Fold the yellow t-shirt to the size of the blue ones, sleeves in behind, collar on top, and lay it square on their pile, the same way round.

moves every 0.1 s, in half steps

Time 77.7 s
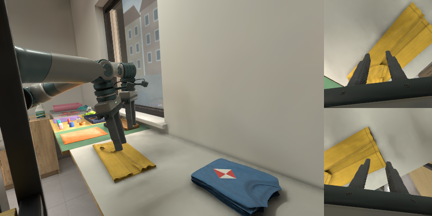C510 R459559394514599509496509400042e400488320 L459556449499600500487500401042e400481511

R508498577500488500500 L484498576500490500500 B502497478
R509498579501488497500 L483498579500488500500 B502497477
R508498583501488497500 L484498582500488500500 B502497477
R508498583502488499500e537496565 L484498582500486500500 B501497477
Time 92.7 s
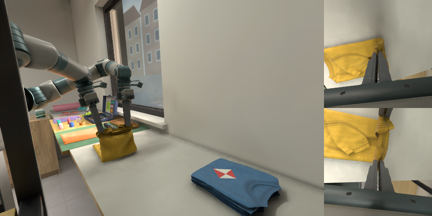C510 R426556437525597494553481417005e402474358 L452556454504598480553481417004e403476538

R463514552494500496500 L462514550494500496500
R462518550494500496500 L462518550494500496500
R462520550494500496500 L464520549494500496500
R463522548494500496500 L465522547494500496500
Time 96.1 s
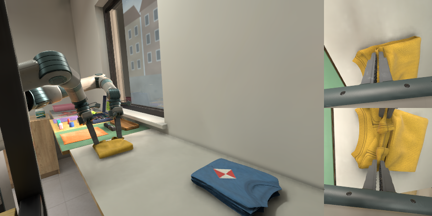C510 R406583468533593482551466421008e401485405 L432583485512594468551467421007e379496574

hold
R495494504 L495494504
hold
R496496502 L496496502
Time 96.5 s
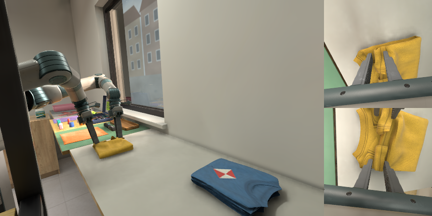C510 R405582468532593481551466421030e401485405 L432582486512594468551467421030e378496575

R492494507 L492494506
R486492514 L486490514
R481488523 L481486521
R478482526 L478482526
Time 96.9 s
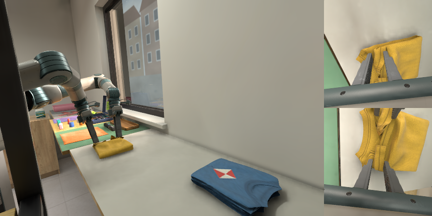C510 R404581471532593481551466421030e400485407 L430581488512594468551466421030e375496577

R478474526 L478476526
R481466523e493500516 L481466523
R485450517e500504504 L485448517
R490434508e500492494 L490434508
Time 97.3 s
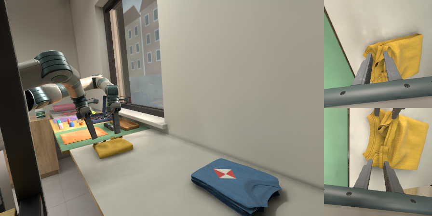C510 R401576475533593481551466421030e398484410 L428576492512594468551466421030e370496581

R498424496 L497424497
R505422487 L505422487e503466490
R511430478 L511428478
R514442475 L514442475
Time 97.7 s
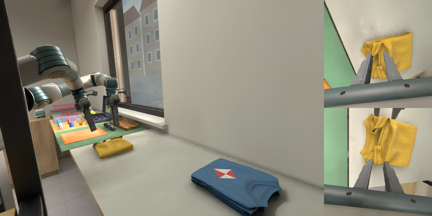C510 R401564474533593482551467421030e398479406 L428564491512594468551466421030e369491580

R511462480 L509462481
hold
L500492496
hold
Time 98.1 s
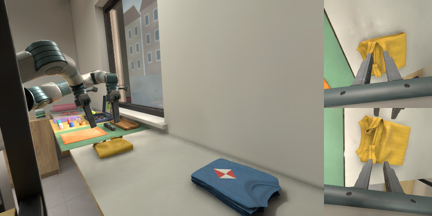C510 R403560472532593482551467421030e398476403 L430559489512594468551467421030e371489578

hold
R497498497
hold
hold
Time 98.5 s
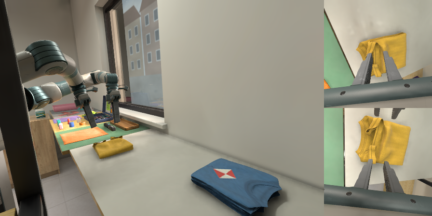C510 R403559472533593481551466421030e398476403 L430559489512594468551467421030e371489578

R498498494
hold
hold
hold
hold
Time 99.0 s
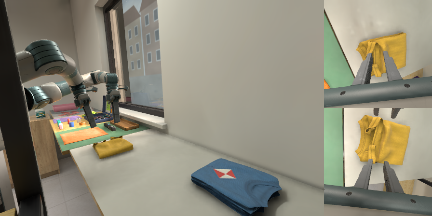C510 R403559471533593481551466421030e398476403 L430559489512594468551467421030e371489578

R503504492503500501497 L501502491503500501497
R510508483506500504500 L505508481505500502492
R517516473509500505495 L511516469509500505500
R523522467512500508488 L515522463511500506494
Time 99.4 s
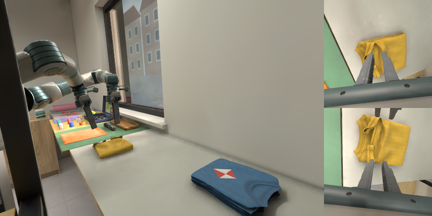C510 R404561469531594484551469420022e400477399 L431561487511595470551469420022e375487575

R524528464515500509500 L517528458515500509500
R526532463515500511494 L516532459515500509493
R524540464517500510500 L516538459517500510500
R521544467517500510492 L515542463517500510493e569484426
